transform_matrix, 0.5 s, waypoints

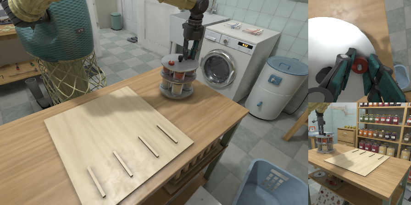R 868 154 200, 0 0 -100, 74 67 0, 26. Base. Camera 1171 -624 565, -41 64 -65, 82 57 3
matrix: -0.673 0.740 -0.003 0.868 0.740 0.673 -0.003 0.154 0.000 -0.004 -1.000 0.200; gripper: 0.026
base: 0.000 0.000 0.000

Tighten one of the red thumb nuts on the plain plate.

matrix: -0.477 0.879 -0.004 0.868 0.879 0.477 0.004 0.154 0.005 -0.002 -1.000 0.199; gripper: 0.020
